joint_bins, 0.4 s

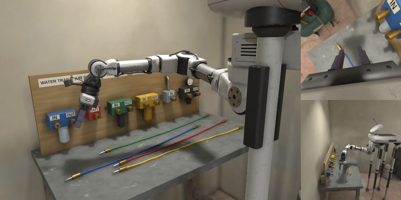R joints 19 100 -89 94 -82 66 6, 741 347 185, 14 40 -91, 94 -34 0, 40. Torso joints 636. Base. Camera -156 637 488, 79 -56 -24, -59 -81 -4

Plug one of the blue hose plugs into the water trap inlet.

127 114 122 134 128 125 94 83 128 128 128 128
